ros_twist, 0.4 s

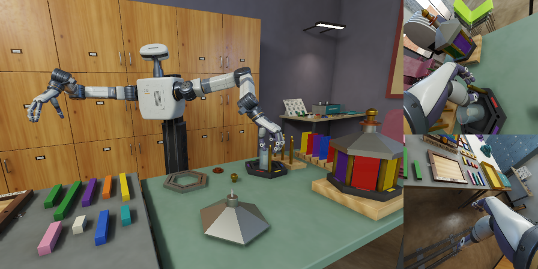R 601 -270 283, 0 0 -100, 100 0 0, 96, tips 15 -12 123, 21 106 124, 4 106 125, -13 107 122, -28 104 102. L 359 724 130, 0 2 -100, -26 -96 -2, 29, tips 15 -25 124, 24 -68 125, 6 -69 125, -10 -41 65, -22 -39 60. Base. Camera 1184 739 368, -91 -36 -21, -36 93 -4

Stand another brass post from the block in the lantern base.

right_twist: {linear: {x: 0.000, y: 0.000, z: 0.000}, angular: {x: 0.00, y: 0.00, z: 0.00}}
right_gripper: {position: 0.096}
right_thumb: {thumb_x: 0.000, thumb_y: 0.000, thumb_z: 0.000}
right_index: {index_x: 0.000, index_y: 0.000, index_z: 0.000}
right_middle: {middle_x: 0.000, middle_y: 0.000, middle_z: 0.000}
right_ring: {ring_x: 0.000, ring_y: 0.000, ring_z: 0.000}
right_little: {little_x: 0.000, little_y: 0.000, little_z: 0.000}
left_twist: {linear: {x: -0.051, y: 0.034, z: 0.142}, angular: {x: 0.00, y: 0.01, z: 0.09}}
left_gripper: {position: 0.029}
left_thumb: {thumb_x: 0.000, thumb_y: 0.000, thumb_z: 0.000}
left_index: {index_x: 0.000, index_y: 0.000, index_z: 0.000}
left_middle: {middle_x: 0.000, middle_y: 0.000, middle_z: 0.000}
left_ring: {ring_x: 0.000, ring_y: 0.000, ring_z: 0.000}
left_little: {little_x: 0.000, little_y: 0.000, little_z: 0.000}
cmd_vel: {linear: {x: 0.000, y: 0.000}, angular: {z: 0.000}}
